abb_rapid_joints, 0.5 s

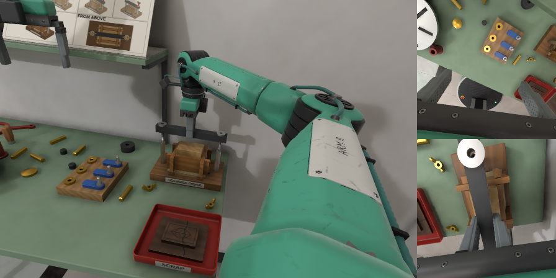R joints 87 39 -83 70 -95 94 -41, 724 -318 171, 0 -1 -100, 95 -31 0, 22. L joints 115 13 -100 64 114 -97 51, 684 46 374, 0 0 -100, 0 -100 0, 110. Torso joints 593. Camera 119 -240 503, 84 -19 -50, -17 -98 10
T_ROB_R: MoveAbsJ [87.0,39.2,-82.9,70.5,-94.6,94.4,-41.2], vmax, fine, tool0;
T_ROB_R: g_MoveTo 21.6;
T_ROB_L: MoveAbsJ [114.8,12.7,-100.3,64.0,113.5,-96.5,50.6], vmax, fine, tool0;
T_ROB_L: g_MoveTo 110.0;
Set_torso [592.9];

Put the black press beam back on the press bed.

T_ROB_R: MoveAbsJ [85.5,39.3,-83.3,69.9,-95.3,92.8,-41.8], vmax, fine, tool0;
T_ROB_R: g_MoveTo 0.0;
T_ROB_L: MoveAbsJ [114.7,12.6,-100.3,63.9,113.5,-96.6,50.5], vmax, fine, tool0;
